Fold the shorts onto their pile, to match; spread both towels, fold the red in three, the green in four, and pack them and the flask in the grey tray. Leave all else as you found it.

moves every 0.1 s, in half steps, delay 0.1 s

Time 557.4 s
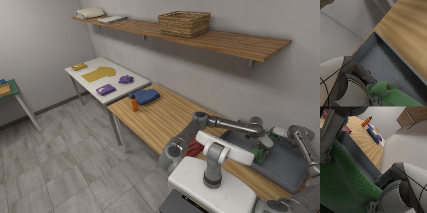C536 R679751473502594534433476570006t517543633i525565636m506565636r488560632e668711358 L650750449506596529433483572008t517459634i525435636m506434636r489438632e545693472

R503496494502500500500t503528487 Lt503470486i497519492
Rt503528487 Lt503470486
Rt503528487 Lt503470486
Rt503528487 Lt503470486
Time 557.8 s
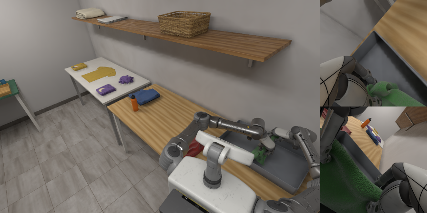C536 R680751472501594535432475569006t518544633i525566636m506565636r488560632e669712357 L651751448505595530433481572008t517459634i525436636m506434636r489438632e548693470

Rt503528487 Lt503470486
R498496498t503528487 Lt503470486
R501496494t503528487 L501496494t503470486
R506498489502500500500t503528487 L506496489502498500500t503470486
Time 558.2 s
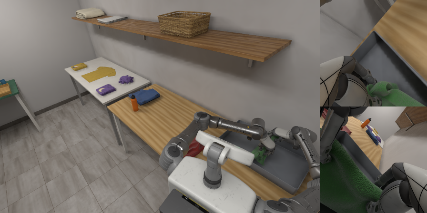C536 R680751472501594535432475569006t518544633i525566636m506565636r488560632e669712357 L651751447505595530433481572008t517459634i525436636m506434636r489438632e548693470

R511498482504500503500t503528487 L511498480504498503500t503470486
R516496478504498503500t503528487m500488495 L514498474t503470486
R518494477504498503500t503527487 L516498474504500503500t503470486
R518496477504498503500t503527487 L516498474504498503500t503470486
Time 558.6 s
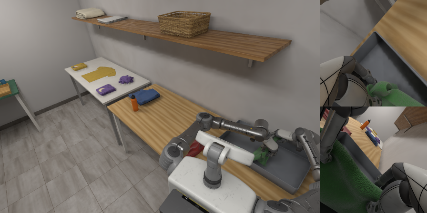C536 R683751469500593536432473568006t518544633i525566636m506565636r488560632e670712354 L654751444504595531433479571008t517459634i525436636m506434636r489438632e551693468

R516498476504500503500t503527487 L516498474504498503500t503470486
R516498476504500503500t503527487 L514498474504498503500t503470486
R513496480504500503500t503527487 L511498480t503470486
R508496485504498503500t503527487 L507498483504500501500t503470486
